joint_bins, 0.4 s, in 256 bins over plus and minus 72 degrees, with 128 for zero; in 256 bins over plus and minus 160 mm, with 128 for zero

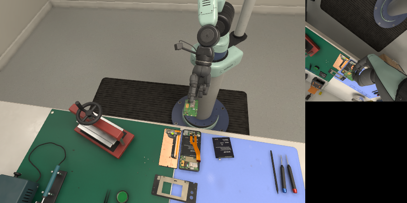R joints -124 -18 -84 139 86 -14 80, 374 240 123, 74 64 -19, -12 -15 -98, 0, tips 16 41 123, 23 55 125, 6 54 124, -11 43 56, -22 42 51. Camera 671 524 742, -24 -50 -83, -83 55 -9

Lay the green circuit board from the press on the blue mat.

138 154 123 127 123 163 134 0 128 128 128 128 128 128 128 128 128 128 128 128 128 128 128
